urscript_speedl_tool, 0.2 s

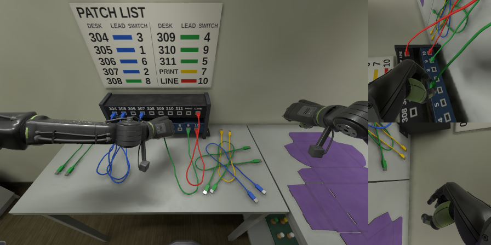R 421 344 387, 56 71 43, -61 0 79, 15, tips 15 26 124, 15 68 125, 6 44 74, -10 40 66, -21 39 60. L -91 421 410, -22 72 66, -95 0 -32, 1, tips 15 -36 124, 17 -59 126, 6 -45 63, -10 -42 56, -22 -42 51. Base. Head 0 42. Camera 1352, 0 67 75, 100 0 0

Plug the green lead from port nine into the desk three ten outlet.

speedl(in_tool([0.000, 0.000, 0.000, 0.00, 0.00, 0.00]), a=5) # right
rq_move(217) # right
set_thumb([0.000, 0.000, 0.000]) # right
set_index([0.000, 0.000, 0.000]) # right
set_middle([0.000, 0.000, 0.000]) # right
set_ring([0.000, 0.000, 0.000]) # right
set_little([0.000, 0.000, 0.000]) # right
speedl(in_tool([-0.090, -0.048, -0.113, 0.40, 0.02, 0.43]), a=5) # left
rq_move(255) # left
set_thumb([-0.005, 0.036, 0.015]) # left
set_index([-0.008, -0.040, 0.015]) # left
set_middle([0.000, 0.000, 0.000]) # left
set_ring([0.002, -0.007, 0.000]) # left
set_little([0.000, 0.000, 0.000]) # left
set_base([0.000, 0.000, 0.00])
set_head([0.00, 0.00])
